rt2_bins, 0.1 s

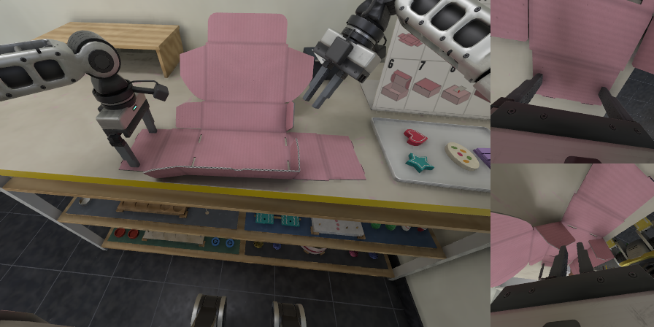R 521 -110 116, -22 44 -87, -76 -64 -13, 19. L 447 288 15, 0 0 -100, -100 -3 0, 108. Base. Head 5 50. Camera 115 6 362, 64 6 -76, 9 -100 0

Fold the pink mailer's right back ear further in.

0 131 130 131 124 125 141 205 128 128 128 128 128 128 5 128 128 128 128 128
